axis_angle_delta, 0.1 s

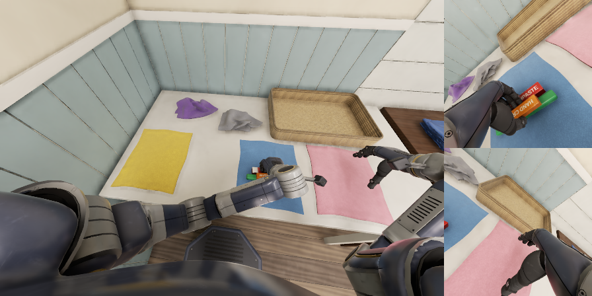R 402 -445 152, 0 0 -100, 100 -1 0, 96, tips 15 -12 123, 21 106 124, 4 106 125, -13 107 122, -28 104 102. L 390 -160 41, -1 0 -100, -100 -3 1, 25, tips 14 -26 124, 21 -66 125, 4 -66 125, -13 -64 122, -27 -63 109. Base. Head 8 55. Camera 104 8 612, 57 8 -82, 14 -99 0

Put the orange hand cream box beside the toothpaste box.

right position: 0.0 0.0 0.0
left position: 0.0 0.0 0.0; rotation: -0.49 -0.87 -0.07 0.1; gripper: 3.6; thumb: 0.0 0.5 0.0; index: 0.0 -0.6 0.0; middle: 0.0 -0.6 0.0; ring: 0.0 -0.9 0.0; little: 0.0 -0.9 0.0
base: 0.0 0.0 0.0
head: 0.0 -0.1
